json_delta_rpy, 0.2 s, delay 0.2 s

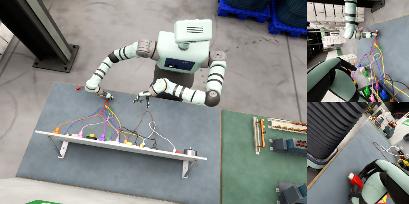R 300 -489 0, 0 0 -100, 21 98 0, 6, tips 15 27 89, 15 54 94, 6 37 53. L 398 -209 251, 69 -13 -71, 18 98 0, 60, tips 13 10 103, 13 -89 104, 5 -37 62. Base. Camera 764 -136 1290, -36 0 -93, -15 99 6

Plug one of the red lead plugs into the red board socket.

{"right": {"grip": 0.15, "thumb": {"thumb_x": 0.0, "thumb_y": -2.3, "thumb_z": 0.0}, "index": {"index_x": 0.0, "index_y": 2.3, "index_z": 0.0}}}
